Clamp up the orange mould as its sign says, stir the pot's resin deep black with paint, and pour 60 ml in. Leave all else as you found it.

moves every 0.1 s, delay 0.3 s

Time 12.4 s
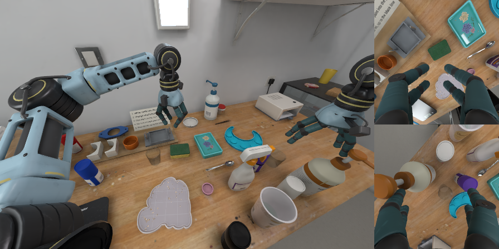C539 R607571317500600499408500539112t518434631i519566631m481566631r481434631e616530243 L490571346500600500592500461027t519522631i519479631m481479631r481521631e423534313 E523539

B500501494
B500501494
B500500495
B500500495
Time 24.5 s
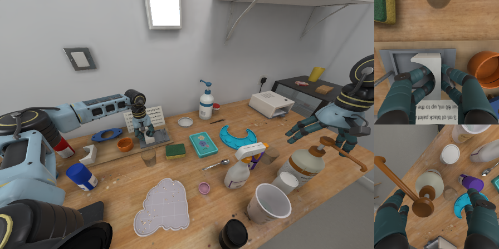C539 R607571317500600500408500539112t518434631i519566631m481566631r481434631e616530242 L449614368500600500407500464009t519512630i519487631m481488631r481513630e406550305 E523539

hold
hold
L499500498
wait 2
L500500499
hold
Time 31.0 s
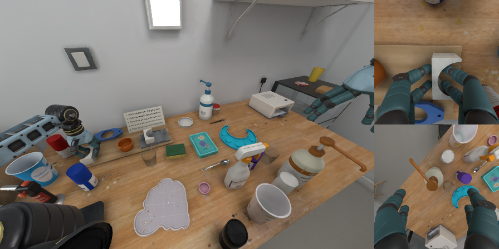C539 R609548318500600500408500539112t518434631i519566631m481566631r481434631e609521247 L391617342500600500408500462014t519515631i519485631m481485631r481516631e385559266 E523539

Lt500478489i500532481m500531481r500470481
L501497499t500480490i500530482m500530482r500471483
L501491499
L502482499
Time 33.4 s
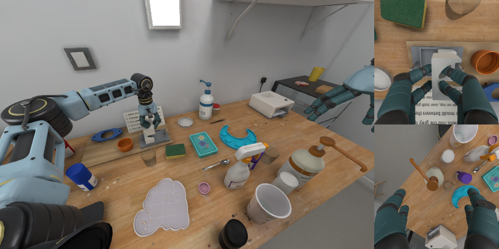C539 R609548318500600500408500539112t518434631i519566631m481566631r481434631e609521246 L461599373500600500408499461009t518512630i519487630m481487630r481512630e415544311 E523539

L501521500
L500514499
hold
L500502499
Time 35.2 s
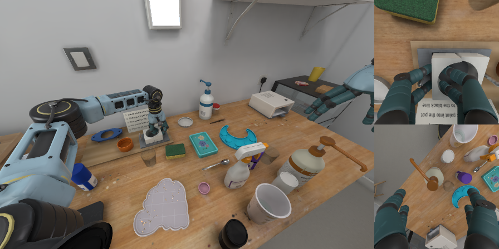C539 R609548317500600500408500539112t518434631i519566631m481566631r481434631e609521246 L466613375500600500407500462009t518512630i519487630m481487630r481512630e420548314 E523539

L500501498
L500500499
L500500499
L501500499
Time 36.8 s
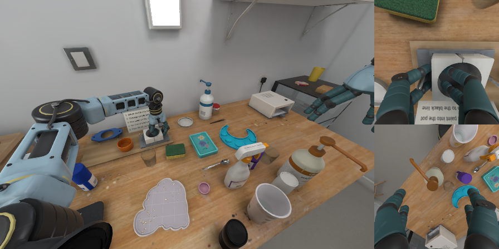C539 R609548318500600500408500539112t518434631i519566631m481566631r481434631e609521246 L467615375500600500408500462017t518517631i519483631m481483631r481516631e421549315 E523539

L500488499i500499500
L499476498500502500500i500499500r500501500
L497463497500504500500
L490455494500512500500
L479455488500523500500
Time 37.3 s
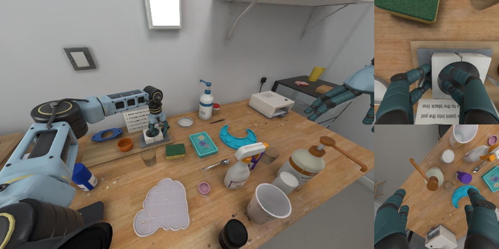C539 R609548317500600500408500539112t518434631i519566631m481566631r481434631e609521246 L467613375500600500407500462021t518519631i519482631m481481631r481518631e420548315 E523539

L470460484500533500500
L464467481500538500500
L463474481500540501500
L463480481500540501500
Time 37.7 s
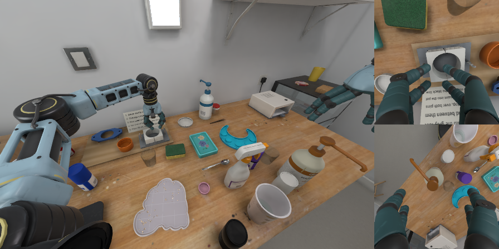C539 R609548317500600500408500539112t518434631i519566631m481566631r481434631e609521246 L462598373501600501402501479021t518519631i519481631m481481631r481519631e417545312 E523539

L464487481500540501500
L464494481499540501500
L464501480499540501500
L464507481499540501500
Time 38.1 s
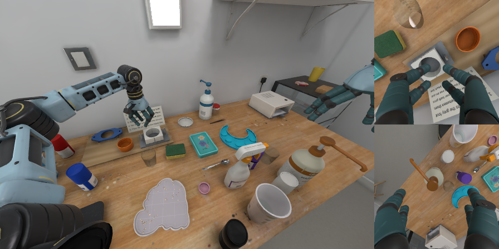C539 R609547318500600500408500539112t518434631i519566631m481566631r481434631e609521246 L450589367501600501403500525021t518519631i519481631m481481631r481519631e407544305 E523539

L464513481500540500500
L463520481500540500500
L468525482500535500500
L476528486500527501500
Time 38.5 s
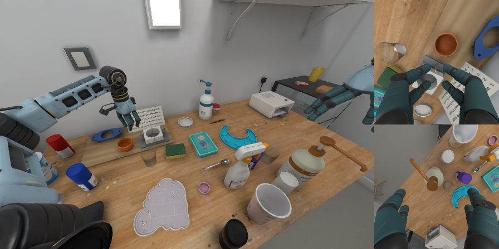C539 R609547318500600500408500539112t518434631i519566631m481566631r481434631e609521247 L437590361500600500426500567021t518519631i519481631m481481631r481519631e399547297 E523539

L486525491500517501500
L493519496500509501500
L498511498
hold
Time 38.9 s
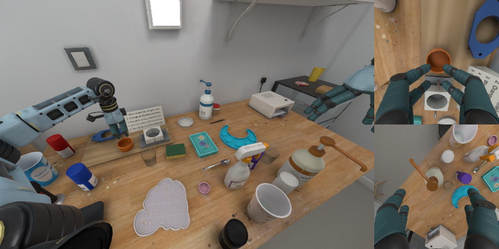C539 R609547318500600500408500539112t518434631i519566631m481566631r481434631e609521247 L427599356501600500458500591021t518519631i519481631m481481631r481519631e393552288 E523539

hold
hold
L500503499t500496500i500504500m500504500r500496500
L499507500
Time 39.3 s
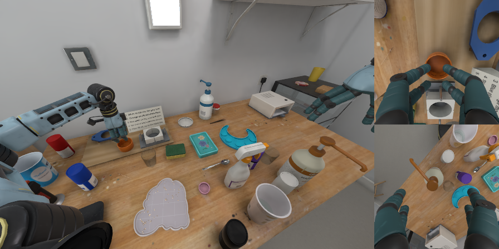C539 R609548318500600500408500539112t518434631i519566631m481566631r481434631e609521247 L426603355500600500462500593021t518519631i519481631m481481631r481519631e392552286 E523539

L499514501t500496500i500504500r500496500
L499519502500499500500t500496500i500504500m500504500r500496500
L499520501t500496500i500504500m500504500r500496500
L500518500t500496500i500504500m500504500r500496500
L500513499500500500500t500498499i500503499m500503499r500497499
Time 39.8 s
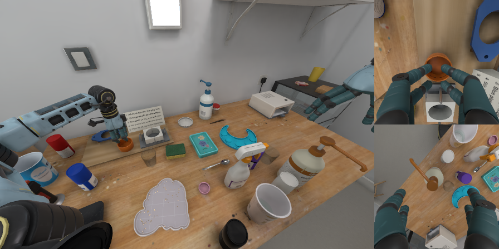C539 R609548318500600500408500539112t518434631i519566631m481566631r481434631e609521247 L425605355500600500462500593014t518515631i519485631m481484631r481516631e392553286 E523539

L500508499t500492497i500513495m500513495r500487495
L500504499t500497499i500505498m500504498r500495498
Lt500492496i500513494m500513494r500487494
Lt500504502i500495502m500495502r500505502
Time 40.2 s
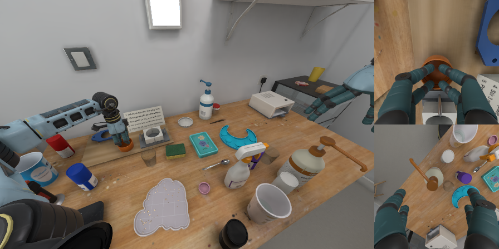C539 R609548318500600500408500539112t518434631i519566631m481566631r481434631e609521247 L425612356500600500461500592006t518511631i519489631m481488631r481512631e392553287 E523539

Lt500501501i500500501m500500501r500500501
hold
Lt500497499i500504499m500504499r500496499
Lt500500499i500500499m500501499r500499499
Lt500505501i500493501m500494501r500506501
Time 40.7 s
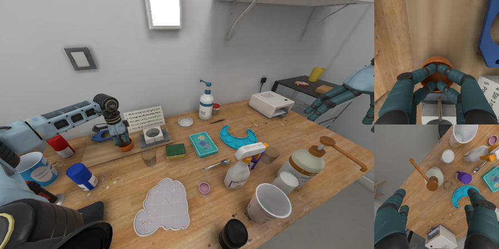C539 R609548318500600500408500539112t518434631i519566631m481566631r481434631e609521247 L425613356500600500462500592000t518509630i519493630m481492630r481507630e392553287 E523539

Lt500509501i500489501m500490501r500511501
Li500490502m500491502
Lt500505501m500494501r500507501
Lt501504501i500494501m500496501
Lt501505501m500495501
L501498499i500493501r500504501
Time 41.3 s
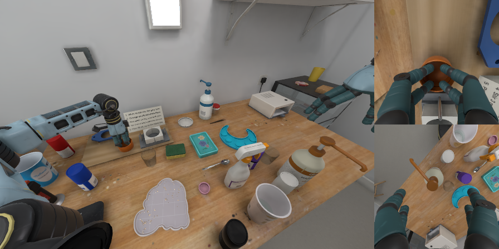C539 R609548318500600500408500539112t518434631i519566631m481566631r481434631e609521247 L425613356500600500462500592011t518514630i519487630m481486630r481515630e392553287 E523539

L501492499t501506501i500492502m500494501
L501483499t501507501i500492502m500493501r500505501
L500469499i500491502
L502459499i500492502m500493501r500505501
L511456504t500506502i500491502m500492502
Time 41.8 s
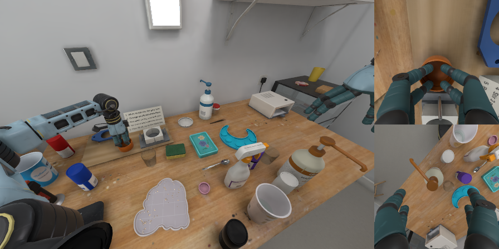C539 R609548318500600500408500539112t518434631i519566631m481566631r481434631e609521247 L425613356500600499462500592013t518515630i519486630m481486630r481515630e392553287 E523539

L523461509t500507502
Re499499501 L535475515i500490503r500506502e519486528
L543487519t500507502m500491502
L547495521t500508502
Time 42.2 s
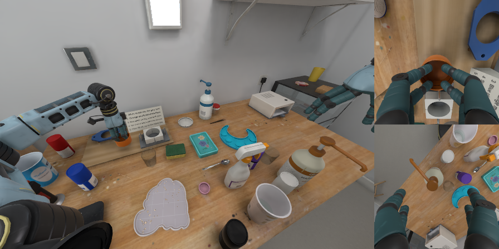C539 R609547318500600500408500539112t518434631i519566631m481566631r481434631e609521247 L426601357500600500462500592015t519516630i519485630m481485630r481516630e393552288 E523539

L548498522t501508502i500489502m500491502
L549499522i500489502m500490502r500507502
L546501521m500490503
L537507516i500488503r500508502
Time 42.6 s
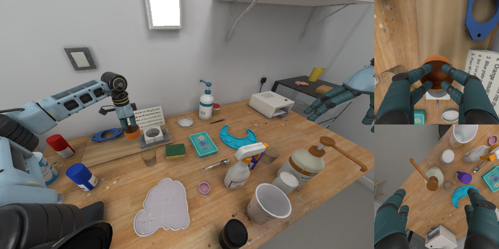C539 R609548318500600500408500539112t518434631i519566631m481566631r481434631e609521246 L439595363500600499462501592016t518517631i519484631m481484630r481516631e400547298 E523539

L525513510m500489503
L513514505t501509503
L505511501t502509503i500487503r500509502
Li500487502m500488502
